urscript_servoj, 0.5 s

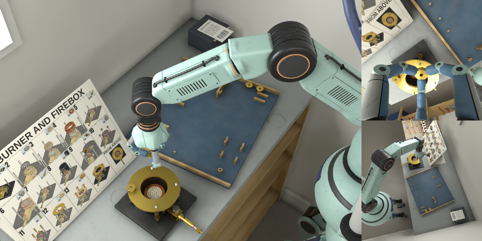R joints -38 41 75 -4 60 -167, 472 369 143, 0 0 -100, -90 -44 0, 19, tips 0 -19 131, 15 8 132, -15 8 132. Torso joints 308. Base. Camera -48 901 1229, 39 -49 -78, -79 -61 0
servoj([-0.6607, 0.7107, 1.3061, -0.0672, 1.0531, -2.9066])
rq_move(221)
set_thumb([0.000, -0.019, 0.131])
set_index([0.015, 0.008, 0.132])
set_middle([-0.015, 0.008, 0.132])
set_torso([0.308])
set_base([0.000, 0.000, 0.0000])

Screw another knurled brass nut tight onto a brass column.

servoj([-0.6729, 0.7283, 1.3094, -0.0639, 1.0300, -2.8906])
rq_move(248)
set_thumb([0.000, -0.015, 0.129])
set_index([0.009, 0.005, 0.128])
set_middle([-0.009, 0.007, 0.129])
